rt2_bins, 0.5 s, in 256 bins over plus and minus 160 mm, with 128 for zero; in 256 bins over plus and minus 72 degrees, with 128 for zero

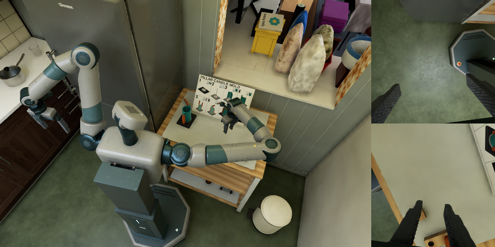R 459 -462 176, 0 1 -100, 75 -66 -1, 42. L 98 477 423, 1 0 -100, 0 -100 0, 128. Base. Camera -444 -397 1445, 57 14 -81, 22 -98 -2

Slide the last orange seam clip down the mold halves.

0 100 33 119 128 128 169 171 128 128 128 128 128 128 0 128 128 128
